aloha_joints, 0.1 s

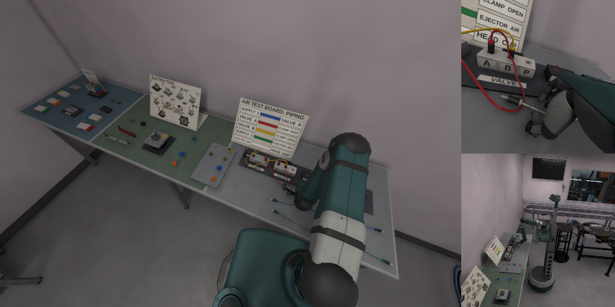R joints 7 73 119 -55 30, 503 -20 863, 20 28 -94, 86 -50 3, 12, tips 17 28 106, 17 66 108, 7 43 74. Torso joints 858. Base. Head 18 55. Camera 9 195 1799, 55 18 -82, 31 -95 0
[0.114, 1.278, 2.073, -0.962, 0.525, 0.13, 0.017, 0.028, 0.106, 0.017, 0.066, 0.108, 0.007, 0.043, 0.074, 0.858, 0.000, 0.000, 0.000, 0.313, 0.958]

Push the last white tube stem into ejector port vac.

[0.111, 1.304, 2.050, -0.965, 0.528, 0.13, 0.017, 0.028, 0.107, 0.017, 0.067, 0.108, 0.007, 0.043, 0.074, 0.858, 0.000, 0.000, 0.000, 0.313, 0.957]
